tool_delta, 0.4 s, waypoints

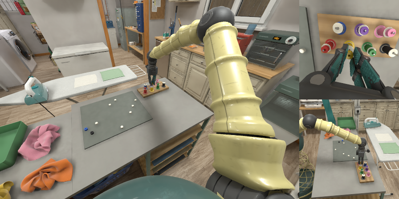R 21 509 835, 0 100 0, 95 0 32, 16. Base. Camera 626, 0 65 76, 100 0 0

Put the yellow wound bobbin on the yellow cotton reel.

R500500521500500500484 B500500500
